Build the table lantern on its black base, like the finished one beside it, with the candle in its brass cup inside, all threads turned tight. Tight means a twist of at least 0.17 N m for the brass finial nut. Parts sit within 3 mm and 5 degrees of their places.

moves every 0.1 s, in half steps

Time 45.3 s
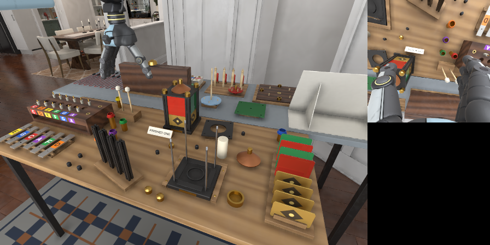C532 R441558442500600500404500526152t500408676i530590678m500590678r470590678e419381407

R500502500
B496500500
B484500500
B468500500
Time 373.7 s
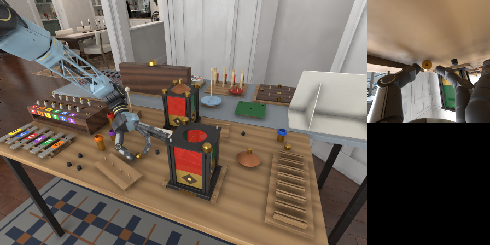C532 R449627402541564435589487543037t500467677i530624657m500527678r470625657e382501373

R501472490538490525500t500503499
R503474490542490526500
R503482492542492526500
R503486493544494526500
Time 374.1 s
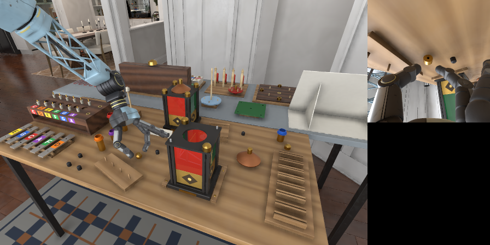C532 R449623401531586459588491547034t500469676i530624657m500527678r470625657e388479361

R505490495544496528500t500501500
R505492495544496528500
R505492495540498525500
R503494495536498523500
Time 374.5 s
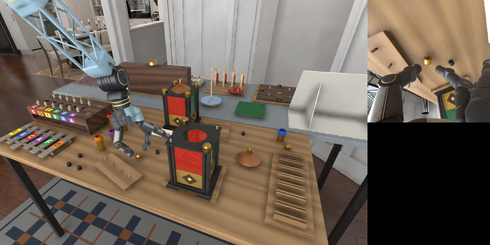C532 R449621400516598487588493547034t500470676i530624657m500527678r470625657e403462348

R504496497531498522500
R503498495527498518500
R501500496524498515500
R500502498520500513500
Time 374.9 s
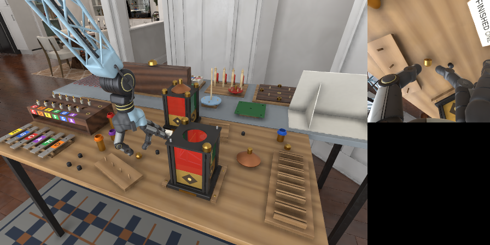C532 R449620400504600506588494548033t500470676i530624657m500527678r470625657e418455339

R504504497520500511500
R504504497518500512500
R502504498516498510500
R502504500514498510500
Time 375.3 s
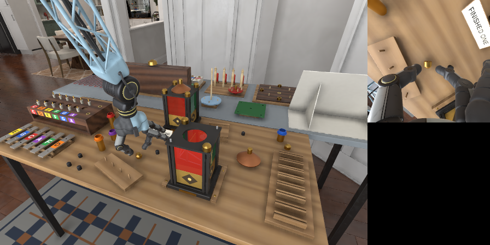C532 R450620400497598518588494547033t500470676i530624657m500527678r470625657e431453334

R502504498514500510500
R502504498514500510500
R502504498513500508500
R500504498513500508500
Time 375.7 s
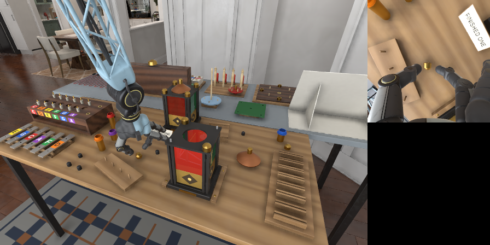C532 R450621400491596526588495547033t500470676i530624657m500527678r470625657e445453328

R500504498513500508500
R502504498513500508500
R502506498513498508500
R502504498514498510500
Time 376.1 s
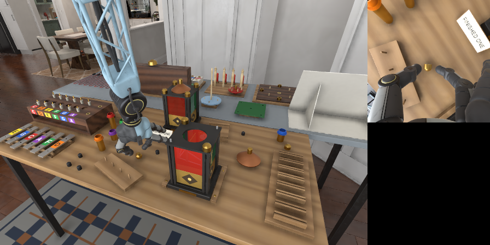C532 R449621400487593535588495547033t500470676i530624657m500527678r470625657e461455321

R504504497512500510500
R502504498511500508500
R500504498513500508500
hold
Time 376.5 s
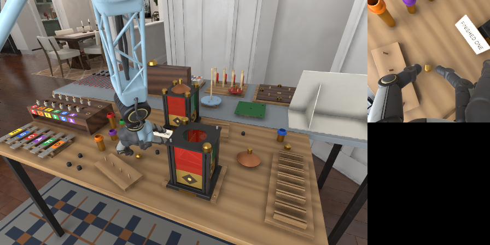C532 R449621400481589542588496547033t500470676i530624657m500527678r470625657e477461313

R504502499505500503500
R496502503
hold
hold
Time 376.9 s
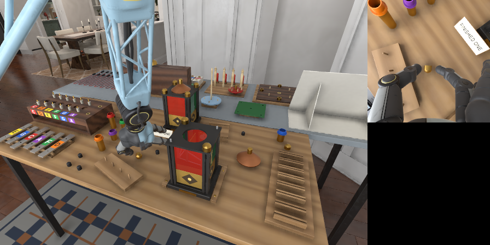C532 R450621400480588544588496547033t500470676i530624657m500527678r470625657e481462311

hold
R500516498
R501532496
R502540498
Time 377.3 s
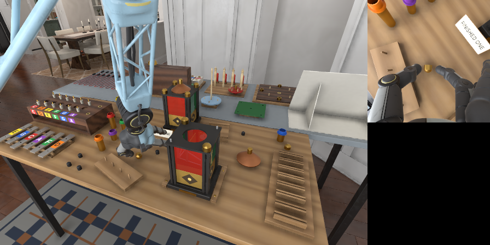C532 R450624399480588544588497547033t500470676i530624657m500527678r470625657e483465312

R500536500
R500522500
hold
hold
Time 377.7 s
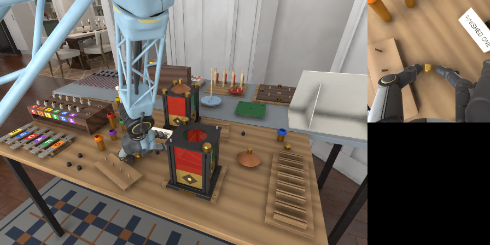C532 R450628399480588544588497547033t500470676i530624657m500527678r470625657e487469314

hold
Rt500501500m500499500
Rt500504500m500496500
hold
R500504500t500504500m500496500
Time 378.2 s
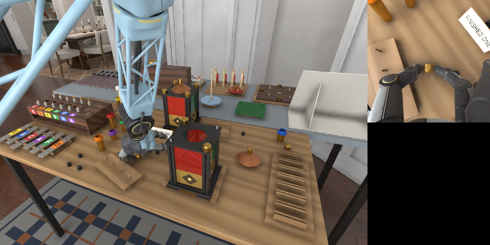C532 R450628399480588543588497547028t500472676i530624657m500524678r470625657e487469314

Rt500504500m500496500
Rt500505500m500496500
Rm500496500
Rt500505500m500496500
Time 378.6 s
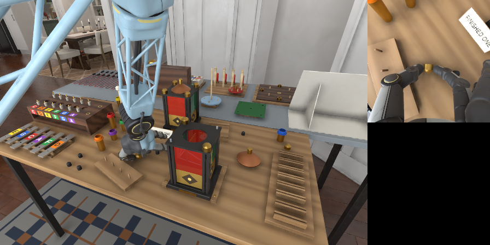C532 R450628399480588543588497547021t500476676i530624657m500520678r470625657e487469314

Rt500501500m500498500
Rt500505498i500496503m500493497r500496503
Rt500508497i500493506m500488495r500493506
Rt500509497i500492506m500487495r500493506
Rt500510497i500492506m500487496r500492506
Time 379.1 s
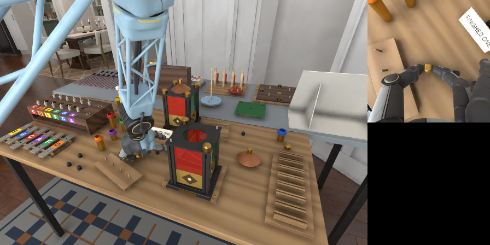C532 R450628399480588543588497547019t500476676i530618662m500518677r470619662e487469314

Ri500492506r500492506
Ri500492505r500492506
Ri500492505r500492505
Ri500492505r500492505
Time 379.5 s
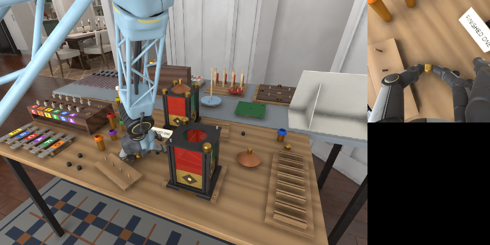C532 R450628399480588543588497547018t500477676i530608669m500518677r470609669e487469314

Ri500492505r500492505
Ri500506496r500506496
Ri500506496r500506496
Ri500506496r500506496
